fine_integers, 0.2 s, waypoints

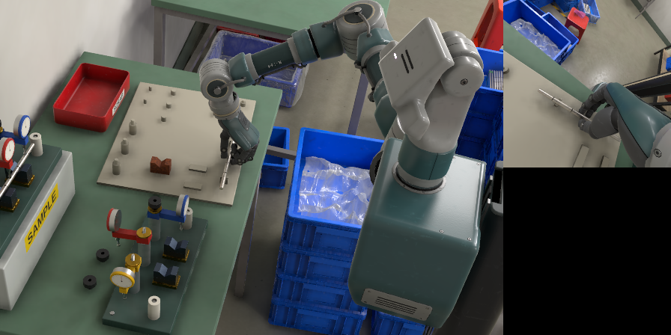R 441 -395 31, 27 4 -96, -95 -15 -28, 8, tips 15 33 125, 24 55 126, 6 56 125, -10 40 66, -22 39 59. Base. Camera 115 884 1183, 16 -73 -67, -95 -29 10
44137,-39496,3116,-22171,18956,-2697,759,1511,3269,12459,2439,5462,12587,635,5595,12527,-1010,4022,6620,-2168,3892,5929,0,0,0

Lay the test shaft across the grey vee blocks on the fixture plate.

44229,-39458,3235,-22170,18950,-2703,0,1611,4169,12259,2339,5262,12487,635,5195,12427,-1010,4022,6420,-2068,3893,5829,20,-2,1
